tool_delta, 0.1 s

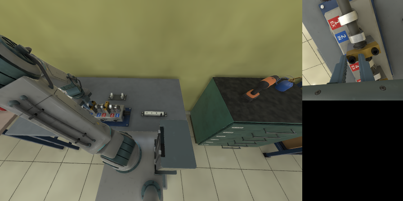R -416 574 366, 0 100 0, 32 0 95, 21. Base. Head -89 54. Camera 766, 0 81 58, 100 0 0

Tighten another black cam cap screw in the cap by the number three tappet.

R500500500500500441500 B500500500 E500500
